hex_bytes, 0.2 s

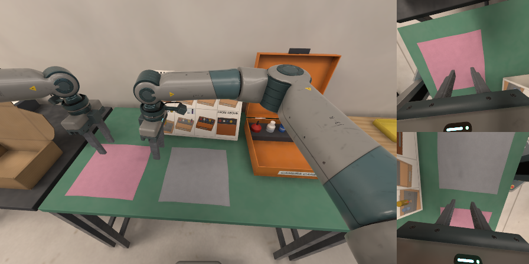R -146 459 379, -8 100 1, -11 0 -99, 47. L -352 459 403, 8 100 -1, 12 0 99, 48. Base. Head 0 44. Camera 561, 0 69 72, 100 0 0

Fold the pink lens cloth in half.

800800800800800800A26800800800800800800A0B79C9F384C800800
